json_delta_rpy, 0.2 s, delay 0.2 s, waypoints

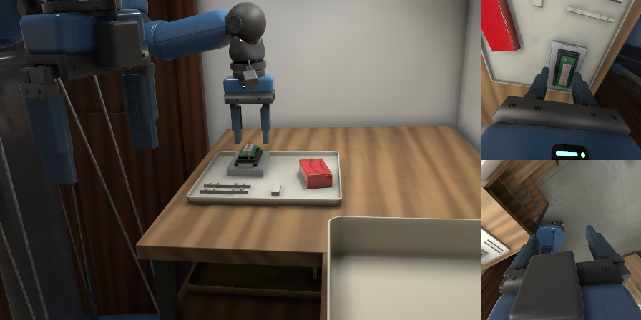R 551 -321 209, 0 0 -100, 0 -100 0, 94. L 419 181 73, 0 0 -100, -94 -35 0, 47. Base. Camera 873 -609 331, -50 81 -32, 86 51 -6

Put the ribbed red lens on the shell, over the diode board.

{"right": {"position": {"x": 0.5, "y": 0.0, "z": 0.0}}, "left": {"position": {"x": 35.6, "y": -3.0, "z": -0.1}, "rotation": {"roll": 0.0, "pitch": 0.0, "yaw": -0.7}, "grip": 0.70}, "base": {"forward": 0.2, "left": 0.1, "turn_left": -0.1}}
